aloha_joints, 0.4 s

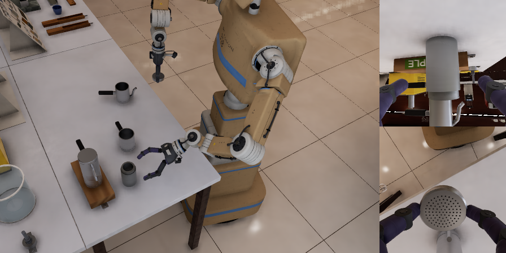R joints 102 18 -110 105 -71 6 101, 363 -160 907, 0 0 -100, 25 97 0, 53, tips 0 -35 146, 0 35 146. L joints 50 48 -104 100 39 -52 -19, 517 308 840, 88 6 -47, -6 100 0, 88, tips 0 53 146, 0 -52 147. Torso joints 516. Base. Camera 622 1097 1965, -23 -63 -74, -96 26 7
[0.878, 0.837, -1.818, 1.743, 0.675, -0.909, -0.333, 0.70, 0.000, 0.053, 0.146, 0.000, -0.052, 0.147, 1.782, 0.313, -1.927, 1.837, -1.241, 0.099, 1.766, 0.42, 0.000, -0.035, 0.146, 0.000, 0.035, 0.146, 0.516, 0.000, 0.000, 0.000]

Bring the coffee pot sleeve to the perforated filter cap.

[0.878, 0.737, -1.727, 1.489, 0.462, -0.789, -0.172, 0.70, 0.000, 0.053, 0.146, 0.000, -0.053, 0.147, 1.783, 0.313, -1.926, 1.839, -1.241, 0.098, 1.767, 0.30, 0.000, -0.016, 0.142, 0.000, 0.007, 0.139, 0.516, 0.000, 0.000, 0.000]
